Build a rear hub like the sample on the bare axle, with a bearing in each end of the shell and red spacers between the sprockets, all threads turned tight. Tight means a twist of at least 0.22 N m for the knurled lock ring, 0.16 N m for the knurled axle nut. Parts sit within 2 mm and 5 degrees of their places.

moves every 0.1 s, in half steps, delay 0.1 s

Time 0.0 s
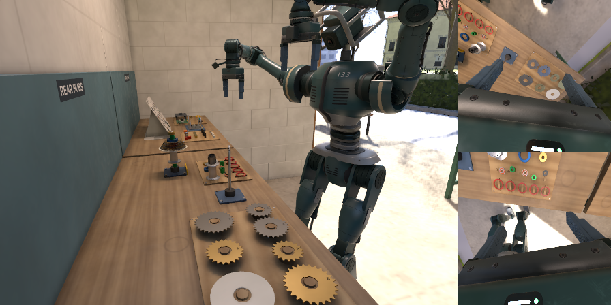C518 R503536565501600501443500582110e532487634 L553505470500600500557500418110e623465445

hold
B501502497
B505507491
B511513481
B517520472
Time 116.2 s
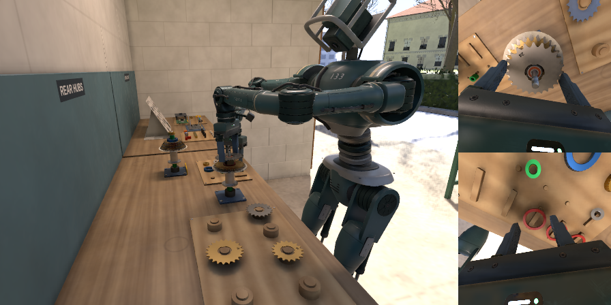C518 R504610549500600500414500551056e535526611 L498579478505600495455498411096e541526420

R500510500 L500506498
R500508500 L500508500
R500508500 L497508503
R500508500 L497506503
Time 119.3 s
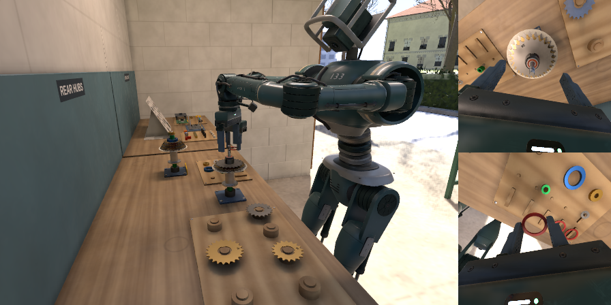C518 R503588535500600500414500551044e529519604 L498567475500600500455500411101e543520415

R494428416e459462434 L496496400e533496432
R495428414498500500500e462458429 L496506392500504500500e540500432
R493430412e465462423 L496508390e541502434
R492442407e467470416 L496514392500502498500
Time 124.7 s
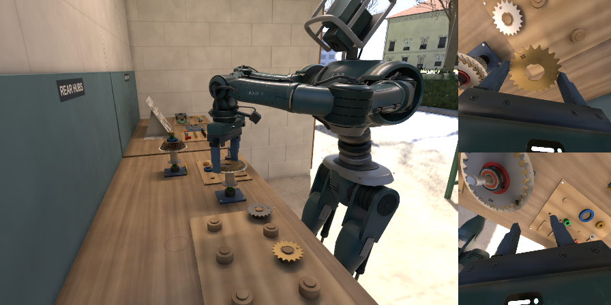C518 R499578504499600499414500551056e514513577 L496567430500600499451499413088e559521390

R501550603e540520586 L504462606
R501552603e544518579 L504472610500498500500
R504550602e551518579 L503484612500498500500
R504550602e554520573 L505494613502496500500
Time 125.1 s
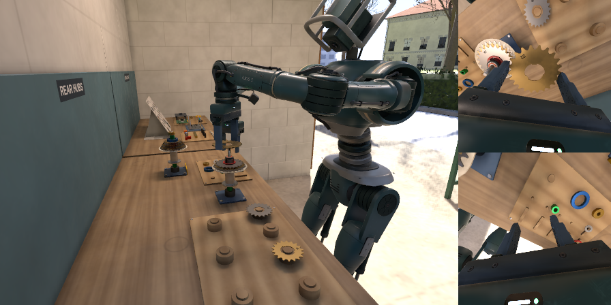C518 R499589525500600500414500551056e522518595 L497559452500600499453499412088e550516401

R504550602 L505500604
R504550602 L503506589500498500500
R503548597 L502530558500498500500
R502544591502500500500 L501552529
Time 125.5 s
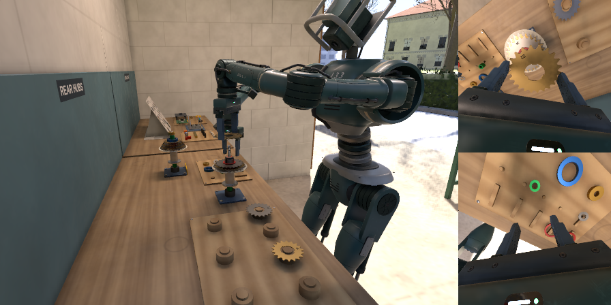C518 R500600547500600499414500551056e534522610 L497558474500600499455499411088e543515416

R502534566 L500570508
R502520542 L500572500e499534496
R499510520 L500562498e501524496
Re498496500 L500542498
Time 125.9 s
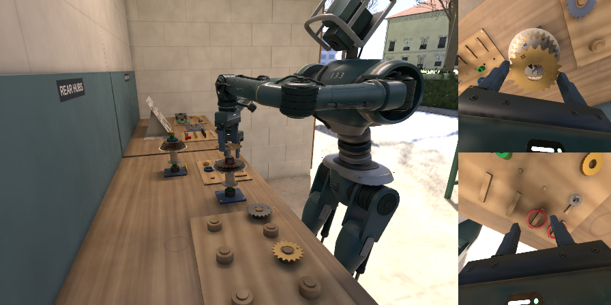C518 R500607561500600500414500551056e543524617 L498571478500600499456499410088e542522418

L500520500
hold
hold
L500500500
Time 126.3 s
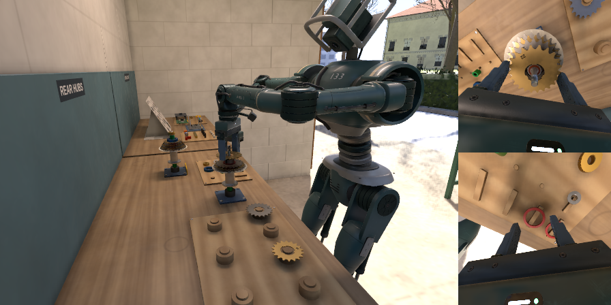C518 R500607562500600500414500551056e543524617 L498577478500600499456499410088e542524417

hold
R502504500 L500504500495502495500
R502508500 L500506502490502489500
R500510500 L501506502492502492500
R500510500 L500506502
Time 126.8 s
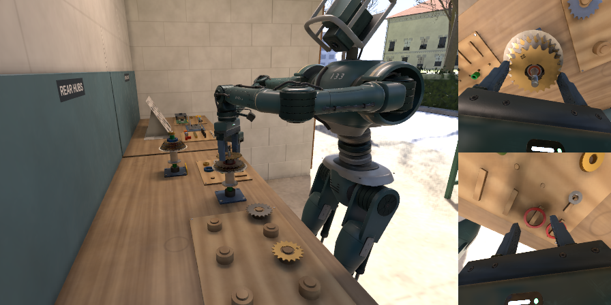C518 R501608562500600500414500551056e543524617 L498578478504600496455498411088e541524420

R502510500 L501504496
R502510500 L504504493
R500510500 L503506495
R500510500 L500508498
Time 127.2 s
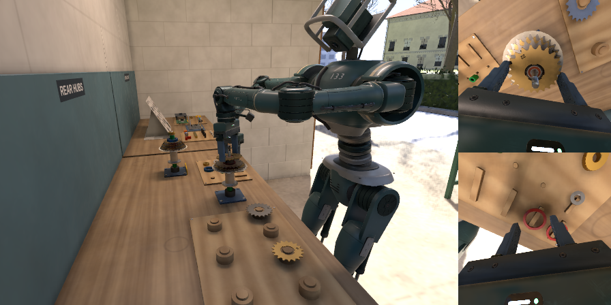C518 R501610562500600500414500551056e543525617 L498579478505600495454497411088e541525420

R500510500 L498508501
R500508500 L497506505
R500508500 L497504503
R500510500 L497502497
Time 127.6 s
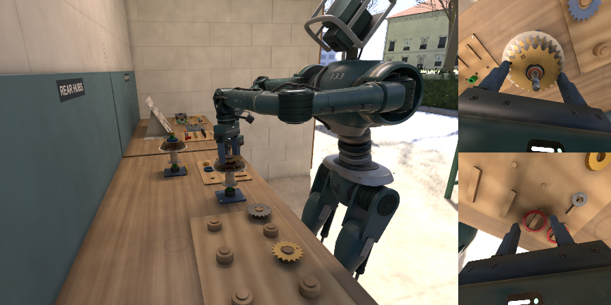C518 R501612562500600500414500551056e542525616 L498581478505600494454497411088e541526421

R500512500 L499504496
R500510500 L503502497
R500508500 L504504501
L499504504
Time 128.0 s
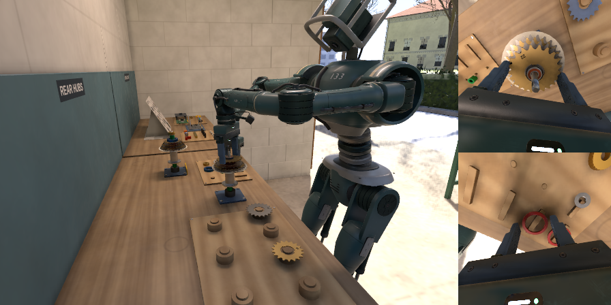C518 R501614562500600500414500551056e541526616 L498581478505600495454497411088e541526421

R500500500500500500460 L497502505502500500500
R500498500500500500460 L498504501505500505500
R500500500500500500460 L498506500510500511500
R498500500500500500460 L500510498
